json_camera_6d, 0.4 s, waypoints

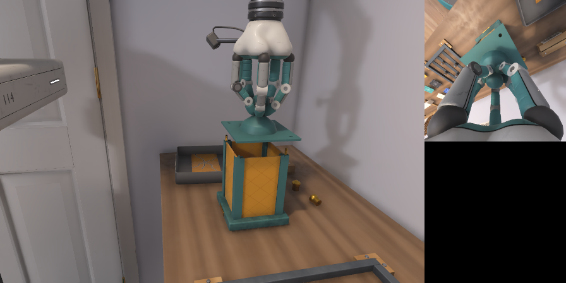R 89 -65 509, -1 94 34, 98 -6 18, 11, tips 0 -12 146, 11 -3 146, 8 11 146, -9 13 147, -14 -5 147. Base. Camera 342, 1 -94 -34
{"arm": {"position": [0.089, -0.065, 0.509], "rotation": [-0.190, -0.331, 0.924, 0.982, -0.057, 0.181], "gripper": 0.011, "thumb": [0.000, -0.012, 0.146], "index": [0.011, -0.003, 0.146], "middle": [0.008, 0.011, 0.146], "ring": [-0.009, 0.013, 0.147], "little": [-0.014, -0.005, 0.147]}, "base": [0.000, 0.000, 0.000]}

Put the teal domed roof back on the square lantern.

{"arm": {"position": [0.084, -0.066, 0.511], "rotation": [-0.189, -0.334, 0.923, 0.982, -0.052, 0.183], "gripper": 0.021, "thumb": [0.000, 0.012, 0.128], "index": [-0.021, 0.007, 0.118], "middle": [-0.012, -0.016, 0.118], "ring": [0.012, -0.019, 0.117], "little": [0.020, 0.006, 0.119]}, "base": [0.000, 0.000, 0.000]}
